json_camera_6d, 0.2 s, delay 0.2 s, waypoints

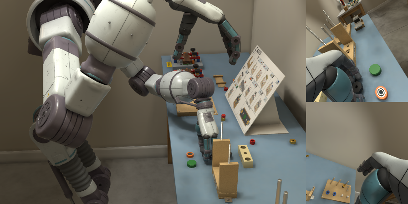R 132 -122 1064, 5 90 43, 97 6 -24, 119, tips 21 -14 152, 30 130 154, 6 130 155. L 205 195 1618, 3 90 43, -28 -40 87, 40, tips 21 -28 154, 34 -88 155, 9 -88 155. Base. Camera 1696, -3 -91 -42
{"right": {"position": [0.132, -0.122, 1.064], "rotation": [0.244, -0.426, 0.871, 0.969, 0.065, -0.239], "gripper": 0.119, "thumb": [0.021, -0.014, 0.152], "index": [0.030, 0.130, 0.154], "middle": [0.006, 0.130, 0.155]}, "left": {"position": [0.205, 0.195, 1.618], "rotation": [-0.960, 0.144, -0.240, -0.279, -0.405, 0.871], "gripper": 0.040, "thumb": [0.021, -0.028, 0.154], "index": [0.034, -0.088, 0.155], "middle": [0.009, -0.088, 0.155]}, "base": [0.000, 0.000, 0.000]}

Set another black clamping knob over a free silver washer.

{"right": {"position": [0.132, -0.122, 1.063], "rotation": [0.243, -0.429, 0.870, 0.968, 0.057, -0.243], "gripper": 0.119, "thumb": [0.021, -0.014, 0.152], "index": [0.030, 0.130, 0.154], "middle": [0.006, 0.130, 0.155]}, "left": {"position": [0.204, 0.195, 1.618], "rotation": [-0.960, 0.145, -0.240, -0.279, -0.401, 0.873], "gripper": 0.026, "thumb": [0.021, -0.036, 0.154], "index": [0.034, -0.082, 0.155], "middle": [0.009, -0.082, 0.155]}, "base": [0.000, 0.000, 0.001]}
